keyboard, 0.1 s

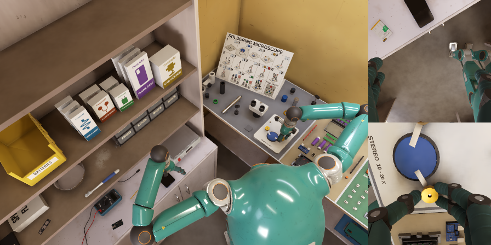R 430 1307 715, -1 100 0, 74 1 67, 18, tips 0 -20 145, 12 15 147, -12 15 147. L -178 1146 451, 0 100 0, 98 0 19, 126, tips 0 75 145, 12 -74 147, -12 -74 147. Base. Camera 1350, -8 84 54, 100 9 0

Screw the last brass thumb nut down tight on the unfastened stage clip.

R> r1 k1 e11 x18 thumb 0 10 -6 index 0 -8 -4 middle 0 -8 -4
